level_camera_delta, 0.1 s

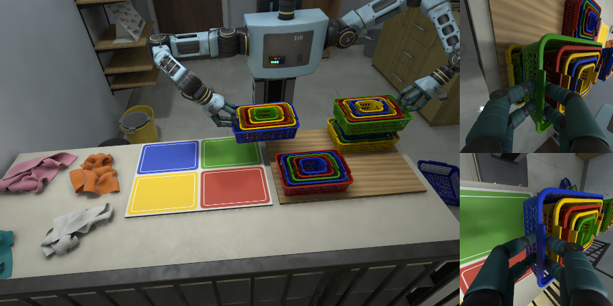R -25 631 825, 62 78 4, 78 -62 5, 0, tips 19 -5 129, 19 8 131, -19 8 131, -19 -5 129. L 624 631 868, -62 79 -4, -78 -62 -5, 0, tips 19 7 130, 19 -5 129, -19 -6 130, -19 7 131. Base. Camera 806, -4 70 72, 100 5 0

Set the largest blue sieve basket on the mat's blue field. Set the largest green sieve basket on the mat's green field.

R501499500500500499500t500517491i500465473m500465473r500525484 L501500500500500501500t500478487i500528482m500528481r500467475 B500498500
